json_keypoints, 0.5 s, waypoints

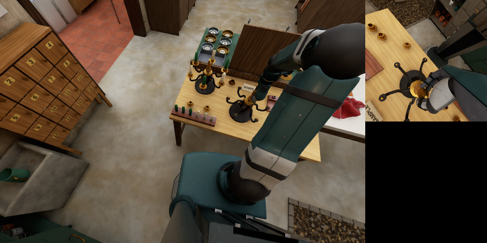R 557 -136 236, 60 -2 -80, -80 2 -60, 26, tips 15 28 123, 24 67 125, 6 70 125. Base. Camera 0 184 886, 43 7 -90, 17 -98 0
{"arm": {"points": [484.4, -134.3, 331.9, 574.8, -136.9, 249.8, 538.2, -135.9, 222.2], "thumb": [15.1, 27.7, 123.5], "index": [24.5, 67.0, 125.5], "middle": [6.2, 69.9, 124.5]}, "base": [0.0, 0.0, 0.000]}

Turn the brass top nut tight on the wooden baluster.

{"arm": {"points": [485.2, -132.6, 330.7, 569.6, -136.5, 244.1, 544.7, -135.3, 225.4], "thumb": [17.2, 38.3, 121.8], "index": [23.1, 61.8, 124.3], "middle": [6.3, 64.9, 123.6]}}
